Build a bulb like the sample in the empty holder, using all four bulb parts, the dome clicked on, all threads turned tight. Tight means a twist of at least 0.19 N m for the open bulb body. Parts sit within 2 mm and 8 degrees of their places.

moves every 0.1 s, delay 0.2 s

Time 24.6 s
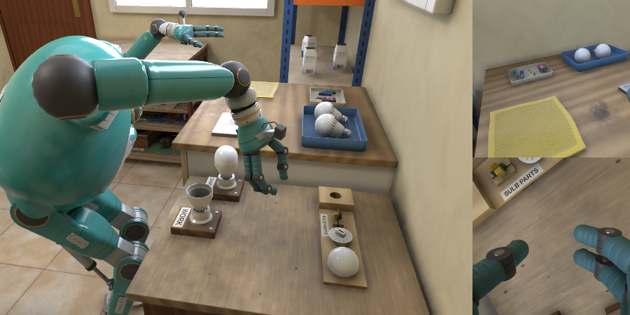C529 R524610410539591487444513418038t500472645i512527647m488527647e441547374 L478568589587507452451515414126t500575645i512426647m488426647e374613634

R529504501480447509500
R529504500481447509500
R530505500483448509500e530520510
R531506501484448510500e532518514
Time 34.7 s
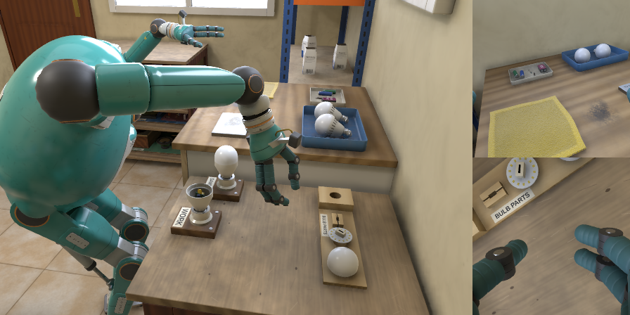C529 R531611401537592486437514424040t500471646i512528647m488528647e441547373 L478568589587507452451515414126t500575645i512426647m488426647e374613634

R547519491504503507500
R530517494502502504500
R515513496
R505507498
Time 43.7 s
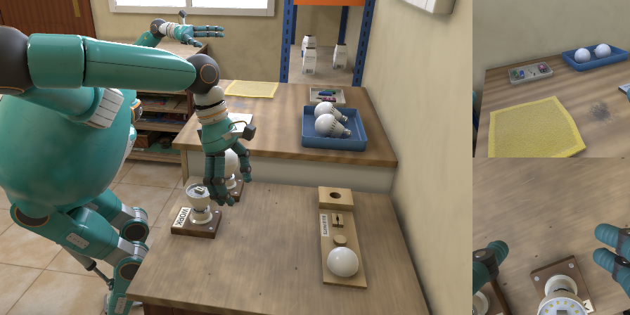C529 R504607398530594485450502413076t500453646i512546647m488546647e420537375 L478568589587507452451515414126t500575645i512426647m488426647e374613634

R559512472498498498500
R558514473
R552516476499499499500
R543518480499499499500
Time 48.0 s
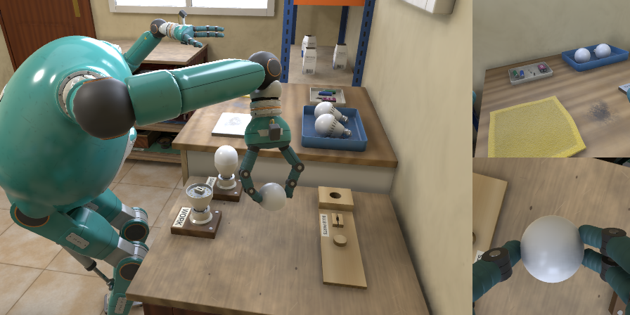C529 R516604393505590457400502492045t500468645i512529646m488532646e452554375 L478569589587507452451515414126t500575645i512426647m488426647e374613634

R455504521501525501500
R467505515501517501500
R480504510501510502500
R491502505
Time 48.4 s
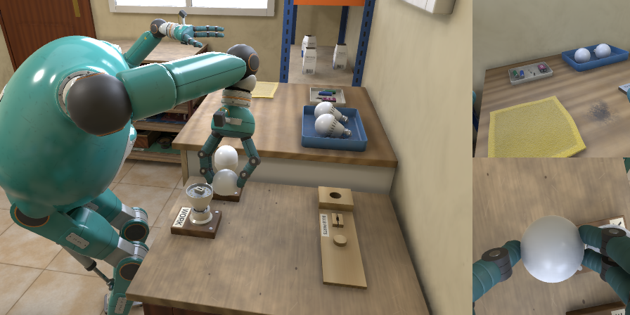C529 R494603403485590459407502538045t500468645i512529646m488532646e449552375 L478569589587507452451515414126t500575645i512426647m488426647e374613634

R497501502
hold
R500501500500500500500
R500501500
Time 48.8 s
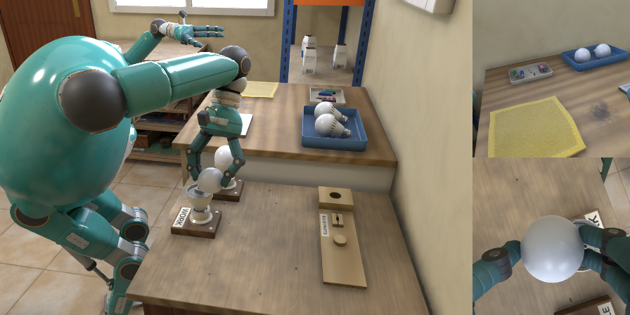C529 R488604406480590461411500546045t500468645i512529646m488532646e448552374 L478568589587507452451515414126t500575645i512426647m488426647e374613634

R496501502
R492501504
R488502506
R486505508
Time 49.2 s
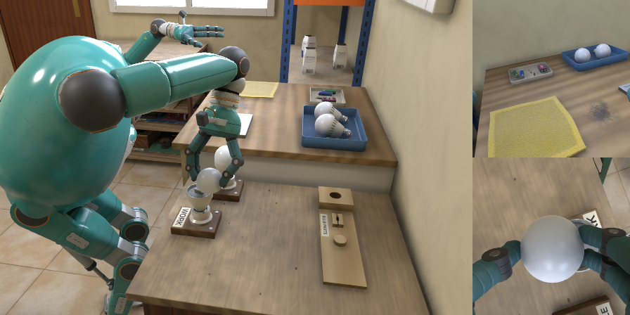C529 R487605406480590461411501546045t500468645i512529646m488532646e448551374 L478569589587507452451515414126t500575645i512426647m488426647e374613634

R488508507
R492509504
R496508501
R499506500
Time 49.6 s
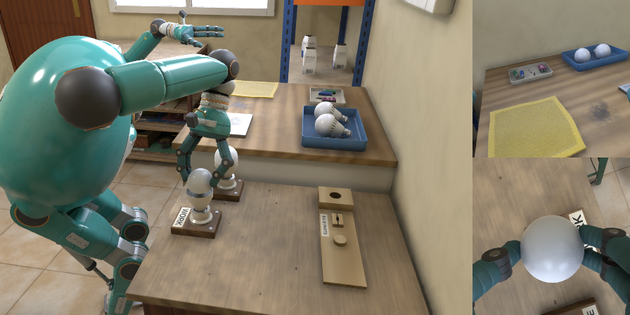C529 R482607409481590461411501546045t500468645i512529646m488532646e446550374 L478568589587507452451515414126t500575645i512426647m488426647e374613634

hold
hold
hold
R500501500
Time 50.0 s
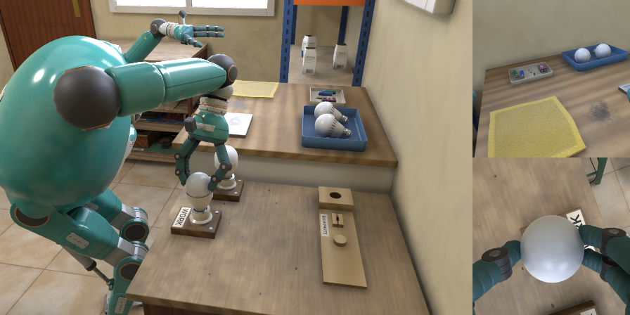C529 R482609409480590461411501546045t500468645i512529646m488532646e446550374 L478568589587507452451515414126t500575645i512426647m488426647e374613634

R501504500
R500507500
R500507500
R500508500
R500510500
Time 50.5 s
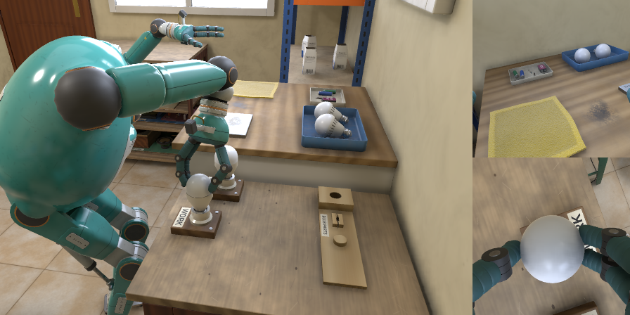C529 R482610409481590461411501546045t500468645i512529646m488532646e446551374 L478568589587507452451515414126t500575645i512426647m488426647e374613634

R500510500
R500511500
hold
hold
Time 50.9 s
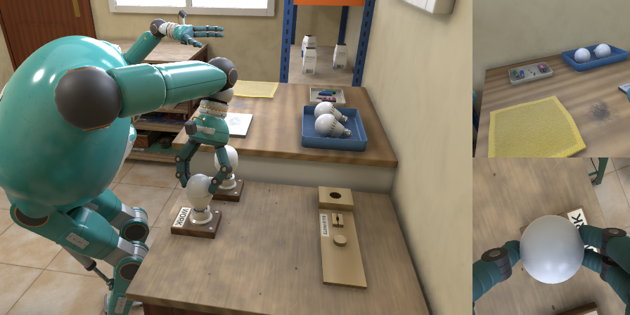C529 R482611409480590460411501546045t500468645i512529646m488531646e447551374 L477569589587507452451515414126t500575645i512426647m488426647e374614634

R500501500
R500500500
R500500500
R499499500
R500499500
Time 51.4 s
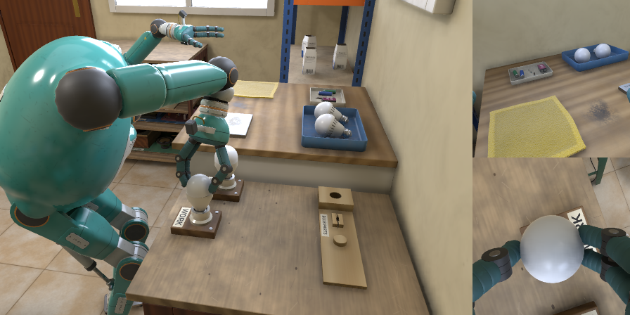C529 R482610409480590461411500546045t500468645i512529646m488532646e446551374 L478569589587507452451515414126t500575645i512426647m488426647e374614634

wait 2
Rt500514497i500489498m500488498
R500500500t500499500i500499500m500499500
Rt500498500i500501500m500501500
Rt500498500i500502500m500502500
Rt500498500i500503500m500503500
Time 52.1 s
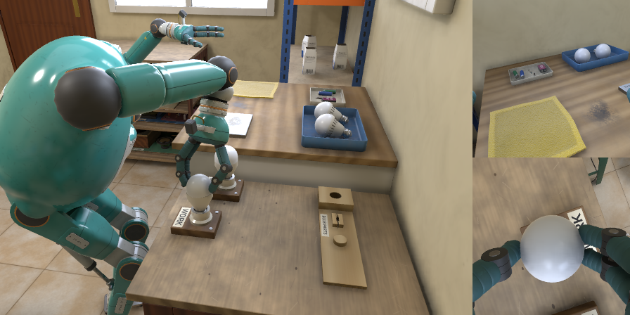C529 R482610409481590461411501546047t500467645i512530647m488532647e446550374 L478568589587507452451515414126t500575645i512426647m488426647e374613634

R500500500t500493500i500509500m500507500
R501494503t500484500i500519499m500516499
R503486505500500499500t500486501i500515500m500513500
R508474507502499494500t500492500i500509500m500508500
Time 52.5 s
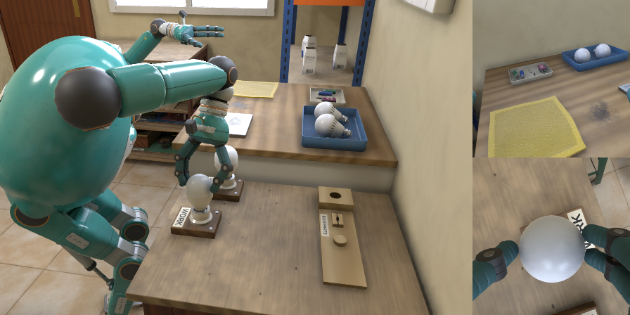C529 R482610409480590461411500546058t500461645i512536647m488538647e446550374 L478568589587507452451515414126t500575645i512426647m488426647e374613634

R514464506505498489500
R520460500507497484500
R525463493508497481500
R521473490506498486500
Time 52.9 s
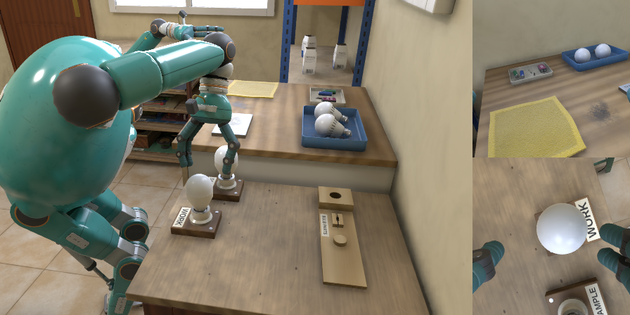C529 R487598412492593465411508544080t500451645i512548647m488548647e446550374 L478568589587507452451515414126t500575645i512426647m488426647e374613634

R515484492503499494500
R508493496501500498500
R503498499
hold
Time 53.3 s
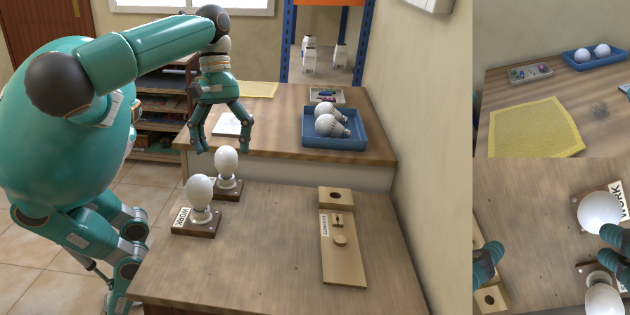C529 R495588409508596472412520543080t500451645i512548647m488548647e437545374 L478568589587507452451515414126t500575645i512426647m488426647e374614634

hold
hold
hold
hold
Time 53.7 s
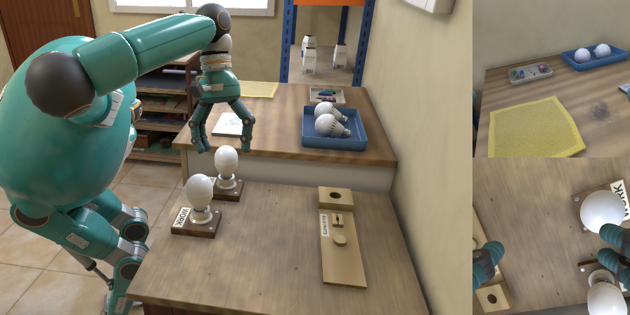C529 R495587408508596472412520543080t500451645i512548647m488548647e438545374 L478568589587507452451515414126t500575645i512426647m488426647e374614634

hold
hold
hold
hold
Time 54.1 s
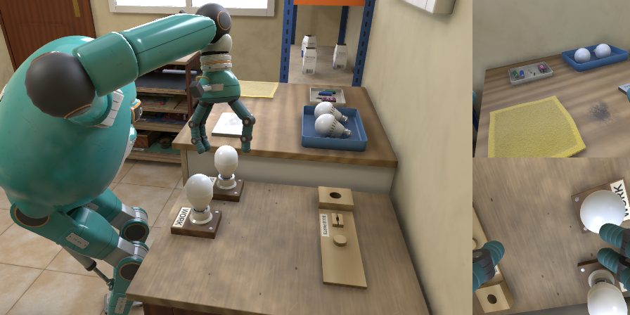C529 R495588408508596472412520543080t500451645i512548647m488548647e438545374 L478568589587507452451515414126t500575645i512426647m488426647e374613634

hold
hold
hold
hold
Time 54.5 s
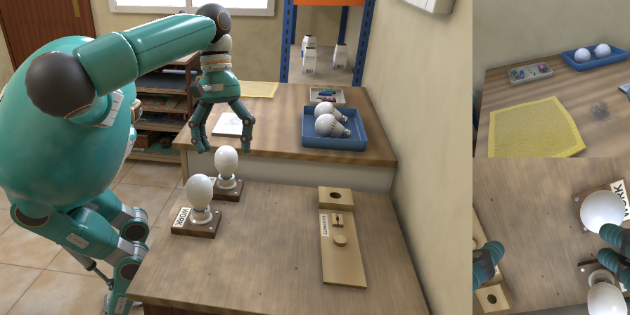C529 R495588408508596472412520543080t500451645i512548647m488548647e438545374 L478568589587507452451515414126t500575645i512426647m488426647e374613634

done
